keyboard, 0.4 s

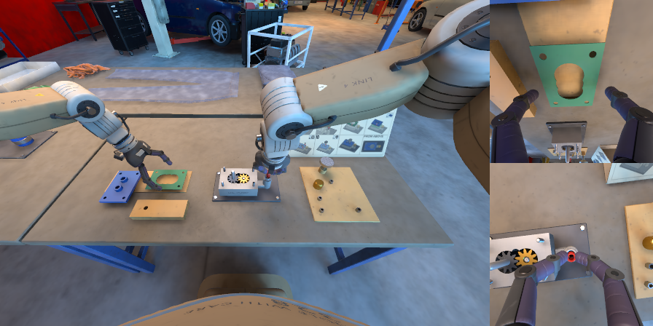R 81 424 340, 6 93 36, 99 0 -17, 7, tips 0 -12 145, 0 12 146. L -296 473 366, 35 94 0, 1 0 100, 98, tips 0 58 146, 0 -57 147. Base. Head 0 48. Camera 517, 0 75 67, 100 0 0

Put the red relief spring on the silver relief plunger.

R> f7 x7
